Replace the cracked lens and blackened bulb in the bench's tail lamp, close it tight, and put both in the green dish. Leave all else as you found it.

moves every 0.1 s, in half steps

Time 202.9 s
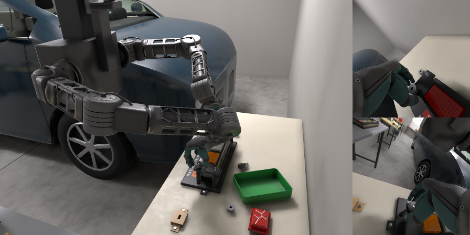C527 R508641428499600499428500569034t516522624i523571625m506571626r490540566e445573402 L539638500500600500438500422035t516478624i523429626m507428625r490459566e515566566

R506498515
L503500506
Rt482506496i500503500m500502500
R505494509t482503497i500505500m500505500
R501488504t482502497i500505500
R503476508t483501497
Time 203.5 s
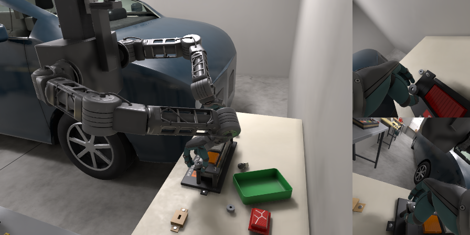C527 R507640428499600500427499569040t513520624i523575625m506575626r490540566e444572401 L539638500500600501438501422035t516478624i523429626m507428625r490459566e515566566

R510468517t485501497
R508476511t507496501
R502488502t514495503
R500504498t514496503
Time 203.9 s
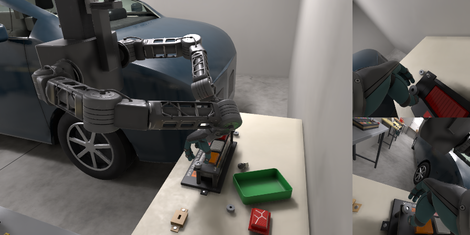C527 R509635430500600500427500568042t507519623i524576625m506576626r490540566e445571402 L539638500500600501438501422035t516478624i523429626m507428625r490459566e515566566

R500516500
R500522500
R500522500t501500500e503500504
R500516500e505502503
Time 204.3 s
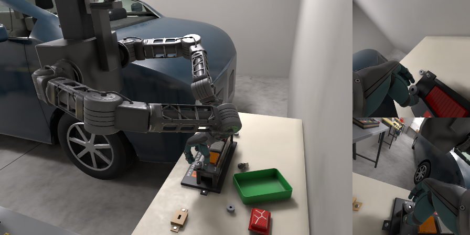C527 R509639430500600500427500568044t515517625i524576625m506576626r490540566e445572402 L539638500500600501438501422035t516478624i523429626m507428625r490459566e515566566

Re502498502
hold
hold
R500500500500498500500t500503500i500498500m500497500 L500500500498498500500t499498500i500504500m500503500
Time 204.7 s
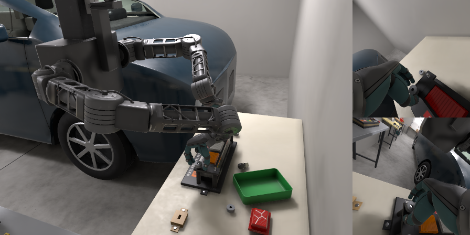C527 R509640430500600500427500568044t515517625i524576625m506576626r490540566e446572402 L539638500500600501438501422035t516478624i523429626m507428625r490459566e515566566

Rt500506500i500495500m500494500 Lt499496500i500506500m500505500
R500500500500500500500 L500500500500500500500t500496500i500507500m500505500
R500500500500502500500t500505500i500495500m500494500 Lt500496500i500507500m500506500
Rt500505500i500495500m500494500 L500500500500502500500t500499500i500507500m500506500
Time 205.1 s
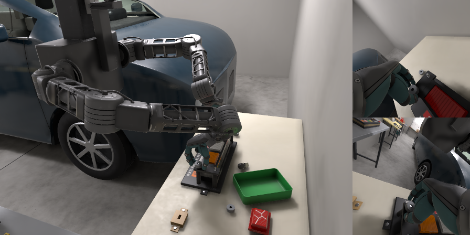C527 R509640430500600500426500568033t515523625i523571625m506570626r490540566e446571402 L539638500500600500438500421024t515475624i523436626m507434626r490459566e515567566

Rt500505500i500495500m500494500 Lt500501500m500506500
Rt500505500i500495500m500497500 Li500501499m500506500
Rt500506500i500495500m500499499 Lm500506500
Rt500506500i500495500 Lt500495500i500505499m500502499
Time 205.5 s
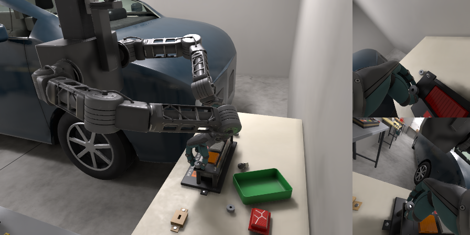C527 R509640430500600500427500568023t515527625i524565625m506567626r490540566e446571402 L539638500500600500438500422022t515476624i524438626m507440626r490459566e515566567

R500502498500506500500t500501499i500497500 L498500498500506500500t501490498i499509498m499503497r500500498
R500502498500544500500t501507498i499497499m500495499 L500502498500544500500t501485496i499511497m499506496r500500497
R500502500500586500500t502513496i499493498m500492498r500500497 L500502500500584502500e501470561
R498500498502608500500t502518495i498490497m500491497e420496435 L498500500500606502500t501487497r500500497
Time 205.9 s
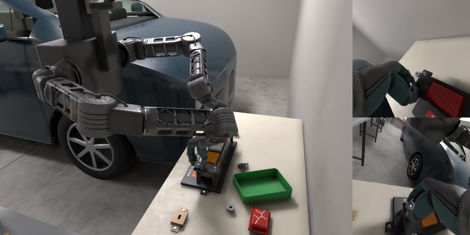C527 R509640430500600499450501586019t514530624i524565626m506564625r490540565e440572397 L539638500500600500418500443018t515474624i525441626m506440625r490459563e515564572

R500500498502612498500t503518495r500500497 L498500500500612500500t501486496m500506497r500500497
R500500498502612498500i498490497r500500497 L498500502500612500500t501484496i497510497m500507497
R500500498502610498500m499492497e414482452 L498502502500612500500t500482495i497512496m500508497r500500497
R504498499502604498500t506516495i497491497r500500497 L498502502500608502500
